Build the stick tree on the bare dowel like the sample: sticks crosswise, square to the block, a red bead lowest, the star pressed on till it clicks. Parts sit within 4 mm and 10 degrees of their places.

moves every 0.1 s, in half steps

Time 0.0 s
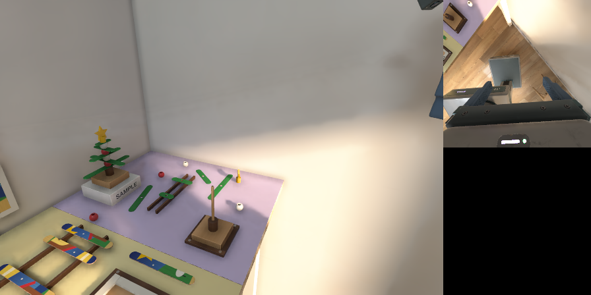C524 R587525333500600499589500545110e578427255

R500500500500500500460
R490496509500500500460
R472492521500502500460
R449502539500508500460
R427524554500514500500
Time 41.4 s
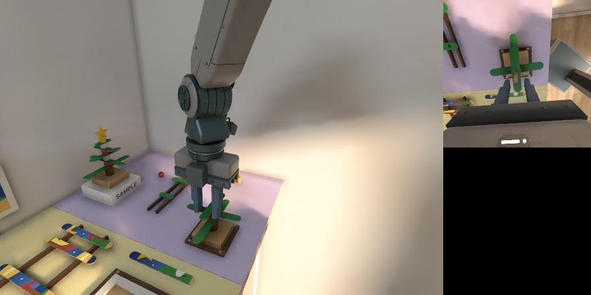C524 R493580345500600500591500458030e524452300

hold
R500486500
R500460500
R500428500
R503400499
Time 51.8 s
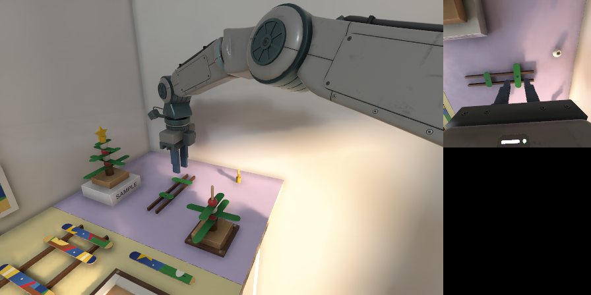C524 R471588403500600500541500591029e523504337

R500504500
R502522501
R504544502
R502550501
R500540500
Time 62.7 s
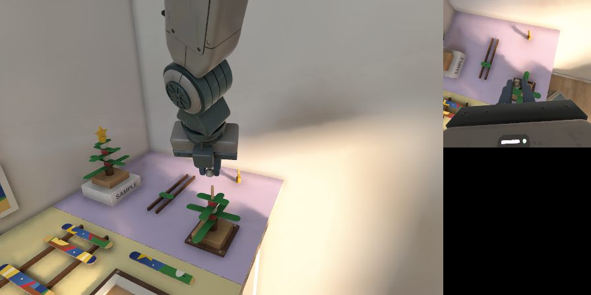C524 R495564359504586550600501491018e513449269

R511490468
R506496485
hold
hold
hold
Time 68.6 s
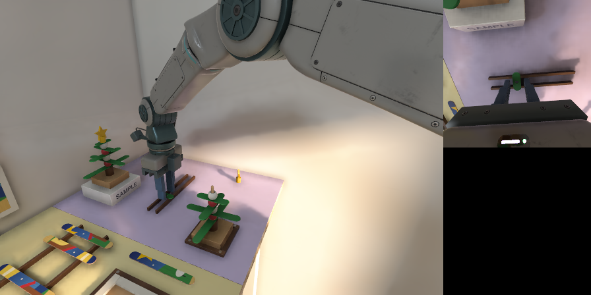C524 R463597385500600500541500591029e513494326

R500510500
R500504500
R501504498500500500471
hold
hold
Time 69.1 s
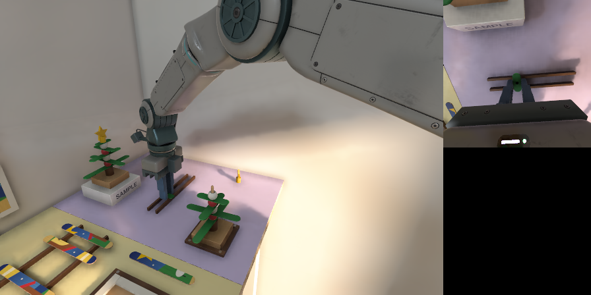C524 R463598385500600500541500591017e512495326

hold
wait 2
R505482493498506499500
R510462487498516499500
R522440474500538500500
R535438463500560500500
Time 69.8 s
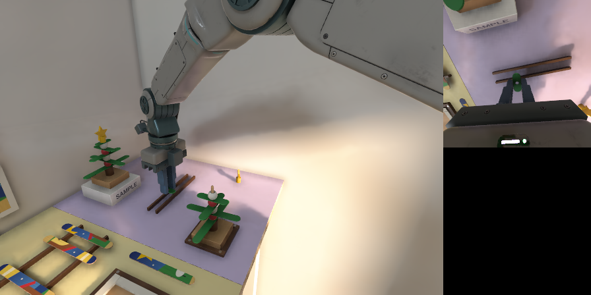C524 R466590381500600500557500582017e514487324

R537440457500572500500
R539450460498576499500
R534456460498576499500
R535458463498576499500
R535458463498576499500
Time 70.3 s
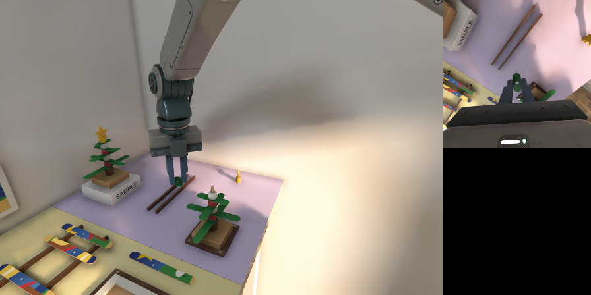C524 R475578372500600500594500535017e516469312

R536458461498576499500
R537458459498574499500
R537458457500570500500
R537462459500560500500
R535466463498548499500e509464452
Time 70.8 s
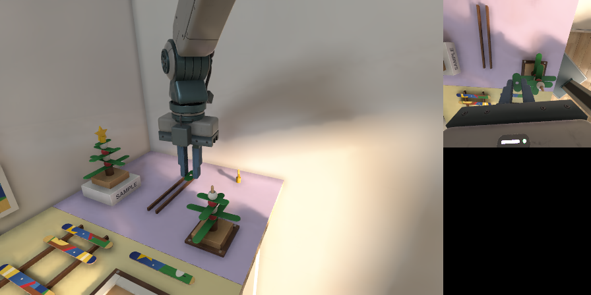C524 R484568361499600500596501473017e519456300

R528474470498530499500e508474464
R520482478499516497500
R511492489
R503498497500502500500
hold
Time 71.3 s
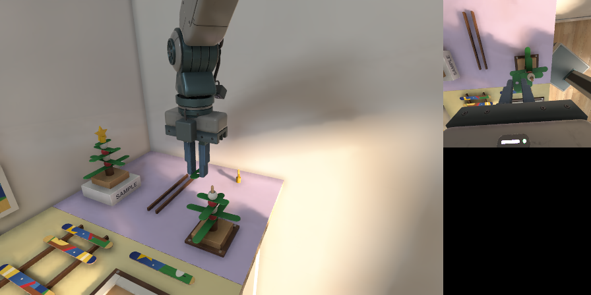C524 R488564356500600500591500458017e520451294

hold
hold
R518502488
R533504477
R539508473
R533514477
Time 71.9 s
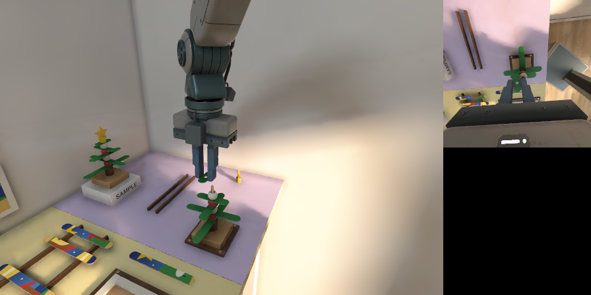C524 R493564353500600500591500458017e523449292

R518516488
R508514497
R502514501
R500514500
R498516499
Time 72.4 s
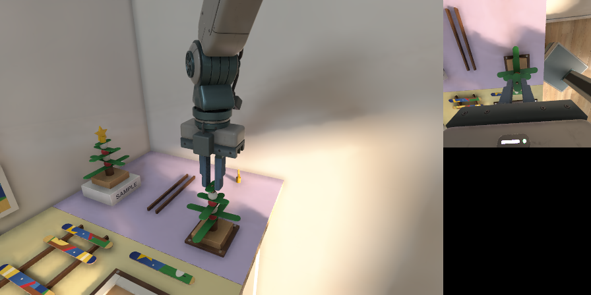C524 R496569351500600500591500458017e523449293

R500518500
R500514500
hold
hold
R500500500
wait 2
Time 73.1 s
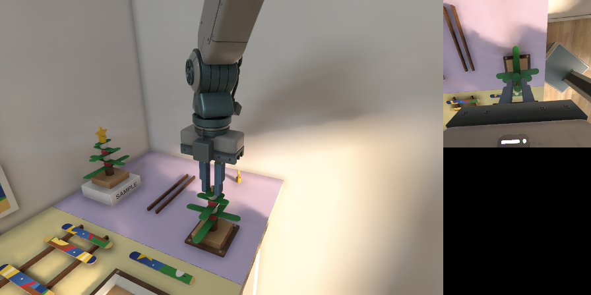C524 R496571351500600500591500458017e522450294

R500500500500500500513
hold
hold
hold
R500484500
R500456500
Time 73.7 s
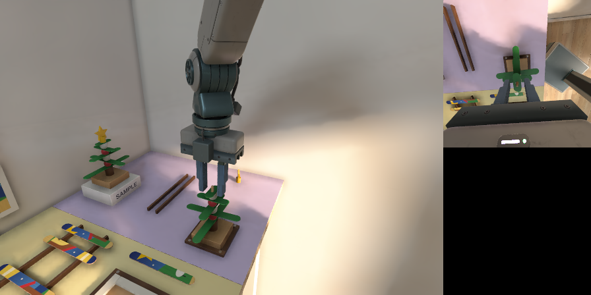C524 R496570351500600500591500458030e523450294

R510448524500496500500
R522470566500488500500
R534506605500480500500
R538532620500472500500
R539544618500468500492
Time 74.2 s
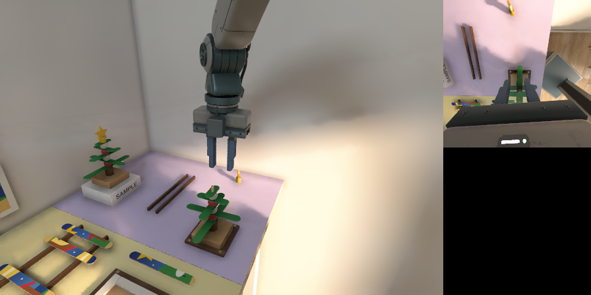C524 R501565366500600500595500468030e526453304

R537548618502464501500
R536552615502464501500
R536554611502466501500
R533552598502472501500
R526546583502480501500
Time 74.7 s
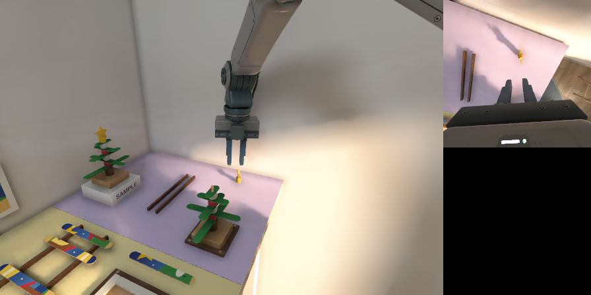C524 R511580397500600500600500500022e530472326

R518536560500488500500
R512528540
R505518519502498501500
R501508507
hold
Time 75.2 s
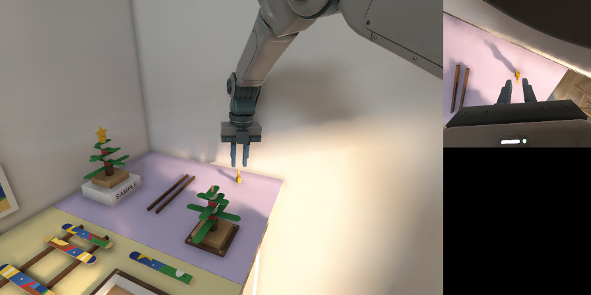C524 R514586407500600500600500506022e532481333

hold
hold
hold
R500524500
R500546500
R501552498
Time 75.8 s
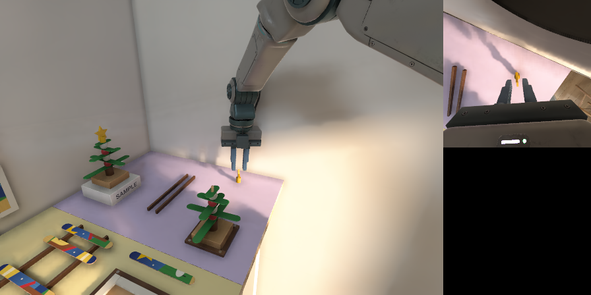C524 R514591406500600500600500506022e532484335

R500538500500502500500
R501520498
hold
hold
R500498500500500500478
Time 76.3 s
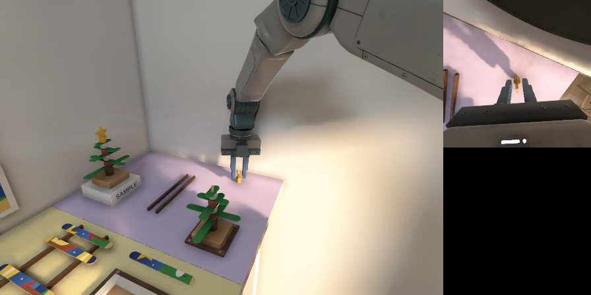C524 R514596406500600500600500505022e531487336

hold
hold
hold
hold
hold
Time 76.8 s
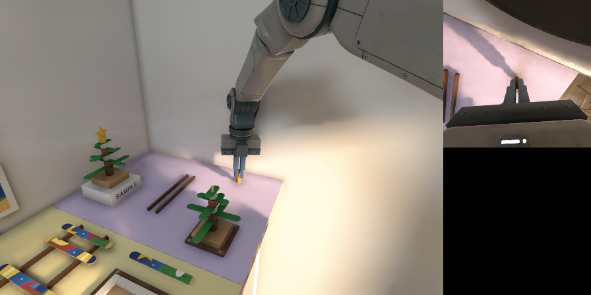C524 R514596406500600500600500505005e531487336

R498478495
R494452484500502500500
R481428457500510500500
R471418429500520500500
R461420408500526500500
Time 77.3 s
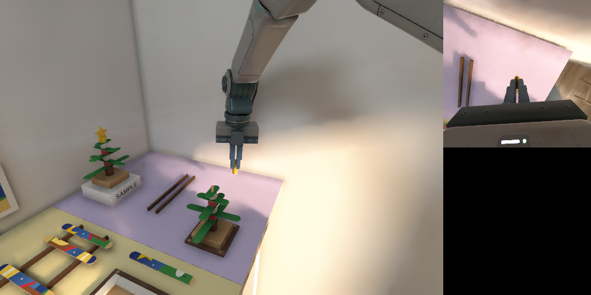C524 R510581396499600501600501496005e530474328

R456426397499530497500
R454434392498534499500
R453440389498534499500
R455444390498532499500
R455450395498528499500
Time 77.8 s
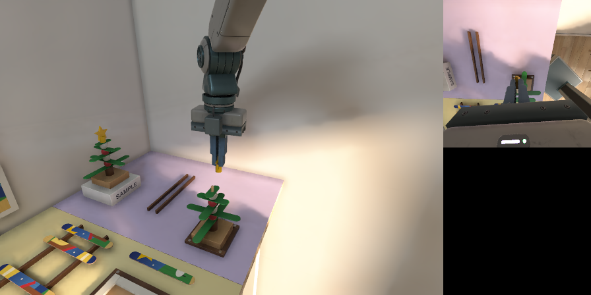C524 R499566371500600500595500470005e525455305

R461460408498522499500
R469470424498514499500
R479480446500508500500
R484488465
R492496482
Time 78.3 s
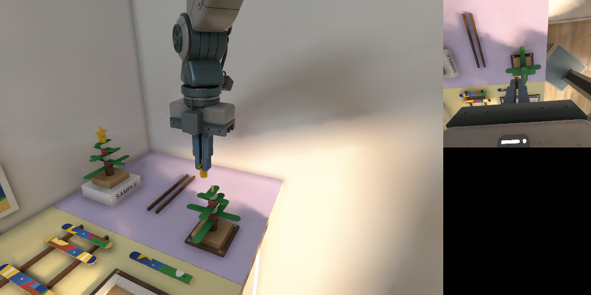C524 R491559353500600501591500459005e525447291

hold
hold
hold
hold
R512502496e500498494
R525504491
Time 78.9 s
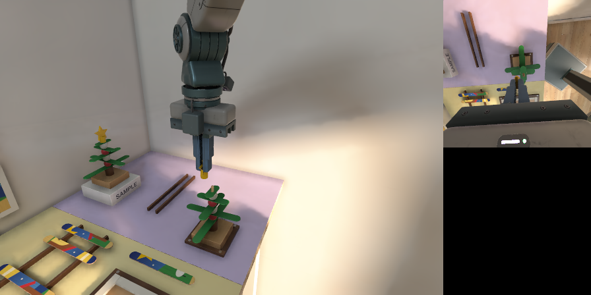C524 R492559353500600500591500459005e525447290

R526508489
R518514492
R509516495498500499500
R503514499
R502512501
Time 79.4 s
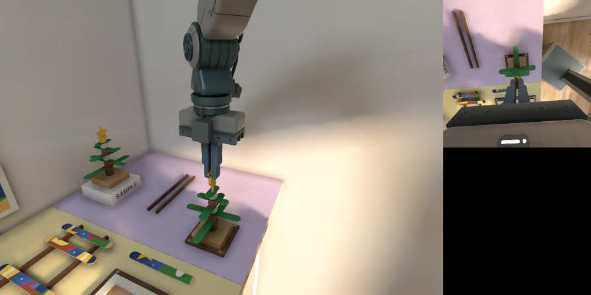C524 R496562351500600500591500459005e525446290

R502512501
R500510500
R500508500
hold
hold
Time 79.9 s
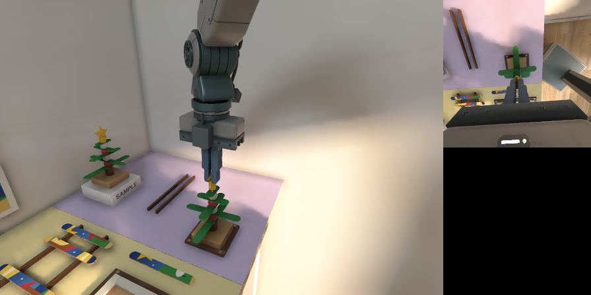C524 R496565351500600500591499459005e525447291

hold
R500506500
R500510500
R500512500
R500510500
R500512500
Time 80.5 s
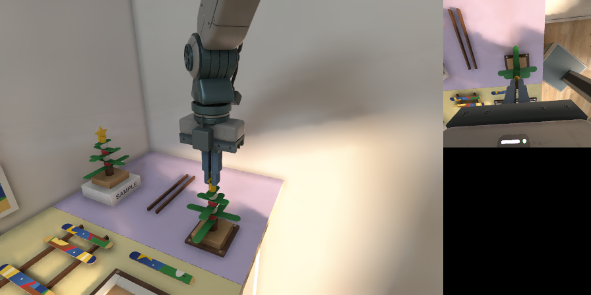C524 R496566351500600500591500459005e524448292

R500514500
hold
hold
R502506501
R502502501500500500521
R500500500
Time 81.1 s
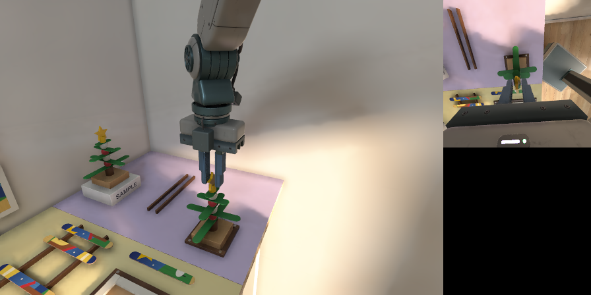C524 R496566351500600500591500459026e524448292

hold
R500498500
R500496500
R500474500
R500448500
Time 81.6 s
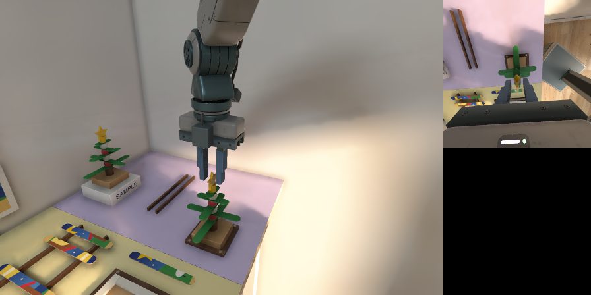C524 R496563351500600500591500459026e525447291

R502418501
R500404500
R500406500
R500420500
R500442500
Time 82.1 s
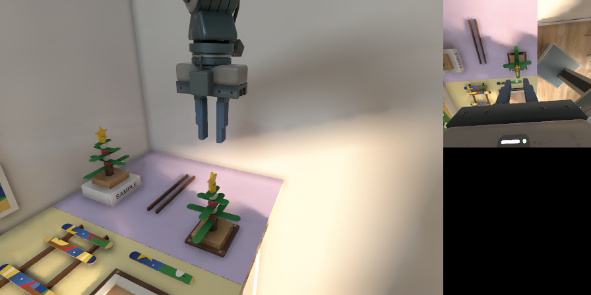C524 R496543351500600500591500459026e533440284

R500460500
R500480500
hold
hold
hold
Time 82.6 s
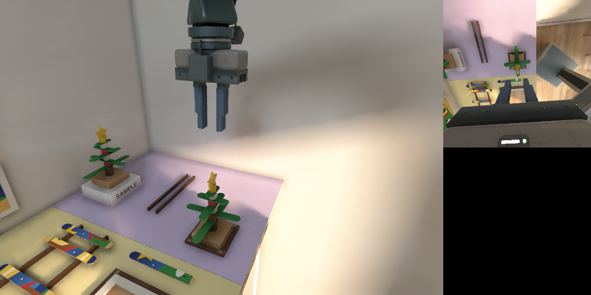C524 R496537351500600500591500459026e535439283

hold
hold
hold
hold
hold
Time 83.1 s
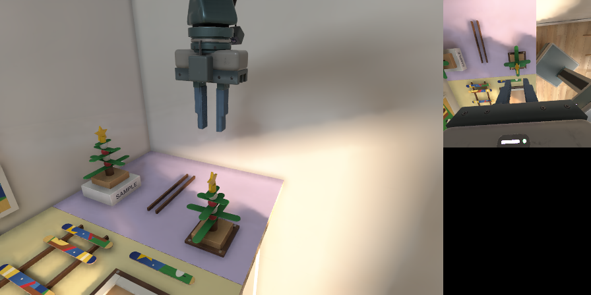C524 R496537351500600500591500459026e535439283

done
